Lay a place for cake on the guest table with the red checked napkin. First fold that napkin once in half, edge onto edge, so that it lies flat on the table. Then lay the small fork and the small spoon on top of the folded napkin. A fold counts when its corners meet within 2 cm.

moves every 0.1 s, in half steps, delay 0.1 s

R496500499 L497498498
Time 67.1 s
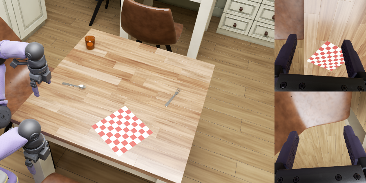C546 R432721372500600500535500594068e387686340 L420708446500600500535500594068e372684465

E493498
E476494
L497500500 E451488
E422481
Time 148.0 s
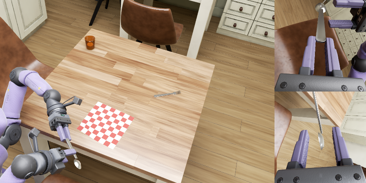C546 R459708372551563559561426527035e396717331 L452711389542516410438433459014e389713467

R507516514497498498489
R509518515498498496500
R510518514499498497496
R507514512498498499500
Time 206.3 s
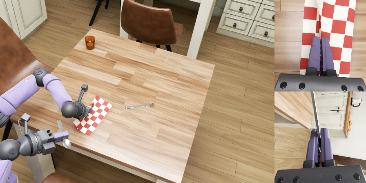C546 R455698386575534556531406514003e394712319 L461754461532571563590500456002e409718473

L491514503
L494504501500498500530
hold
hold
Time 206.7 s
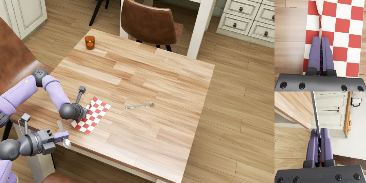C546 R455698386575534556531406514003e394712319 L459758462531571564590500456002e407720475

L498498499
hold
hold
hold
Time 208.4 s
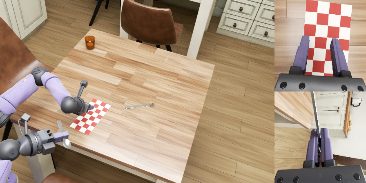C546 R455698386575534556531406514003e394712319 L463748463533571563589500454032e407718474

L606472529508544496500
L611482527508554491500
L611492527509558489500e518504488
L612500526508558488500e528506480
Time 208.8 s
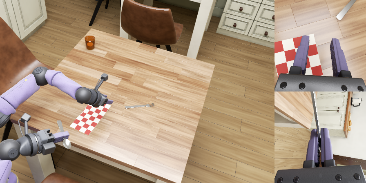C546 R455698386575534556531406514003e394712319 L487743470555566551568500427032e410714471

L611508525505558489500
L603514522505556489500
L577514514505550489500
L548512507503540488500
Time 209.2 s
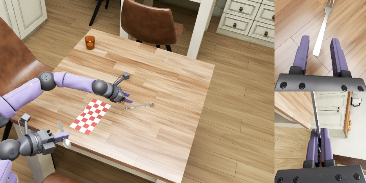C546 R455698386575534556531406514003e394712319 L511746475575561526533500405032e417715465

L521506504501524491500
hold
hold
L492498497501500498500
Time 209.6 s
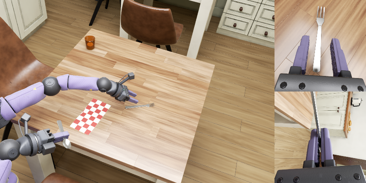C546 R455698386575534556531406514003e394712318 L516747476580558515518500402032e421719461

hold
hold
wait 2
L491498496
L489498495
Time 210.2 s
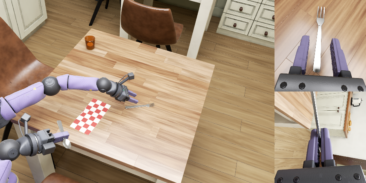C546 R455698386575534556531406514003e394712318 L516748476581557515518500402032e421719462

hold
hold
hold
L492526497
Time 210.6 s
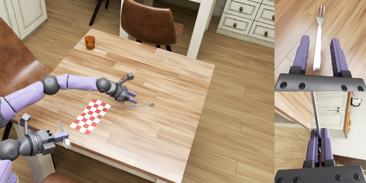C546 R455698386575534556531406514003e394712318 L515748476581557515518500402032e420718462

L491552496
L491550499e507510493
L491536499
L492520497
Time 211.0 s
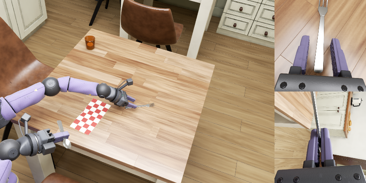C546 R455698386575534556531406514003e394712319 L515757476581557515518500402032e420720462

L492514495
L492506495
hold
hold
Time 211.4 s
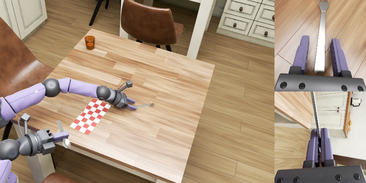C546 R455698386575534556531406514003e394712318 L515760476581557515518500402032e421721462

L492502497499500502468
hold
hold
hold
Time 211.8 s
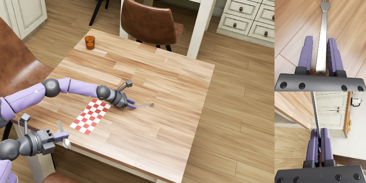C546 R455698386575534556531406514003e394712319 L515760477581557515519500402015e421722462

hold
hold
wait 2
L493490496
L492476495
